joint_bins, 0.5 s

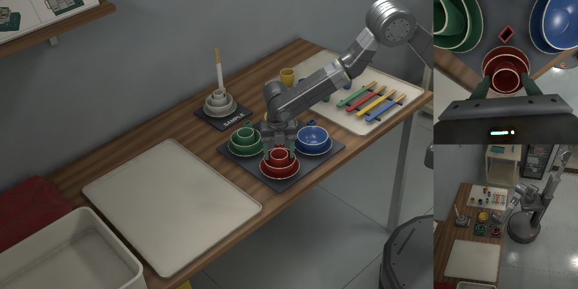R joints -47 57 61 0 61 98, 531 420 82, -1 0 -100, -77 -64 0, 69. Torso joints 470. Base. Camera -182 1431 1155, 54 -56 -63, -77 -63 -11

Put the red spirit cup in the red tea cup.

132 116 132 128 136 124 160 128 128 128 128
